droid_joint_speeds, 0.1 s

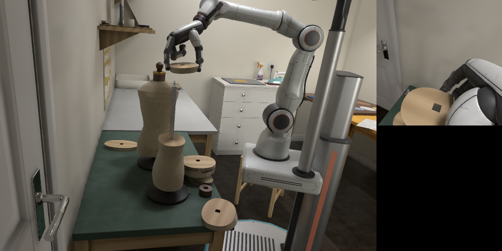R joints -10 -16 99 10 79 -36, 463 231 484, -19 37 -91, 90 45 0, 64, tips 22 9 177, 22 126 178, 9 64 89, -14 61 80, -31 59 72. Torso joints 445. Base. Camera 232 1267 608, 17 -93 -32, -97 -21 8

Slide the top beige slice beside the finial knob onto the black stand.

[-0.70, 0.07, -0.08, -0.29, -0.52, 1.05, 0.64, 0.000, 0.000, 0.000, 0.000, 0.000, 0.000, 0.000, 0.000, 0.000, 0.000, 0.000, 0.000, 0.000, 0.000, 0.000, 0.000, 0.000, 0.000, 0.00]
